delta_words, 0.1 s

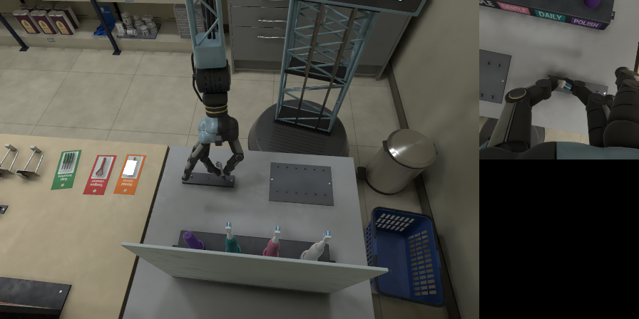R -75 719 403, 3 87 -50, -100 1 -4, 4, tips 0 -13 175, 30 107 170, 0 14 177, -30 107 170. Camera 803, -3 85 52, 100 3 0

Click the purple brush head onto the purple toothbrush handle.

R left 6 up 26 near 22 cw 7 close 4t500528485i500492505m500457473r500492505
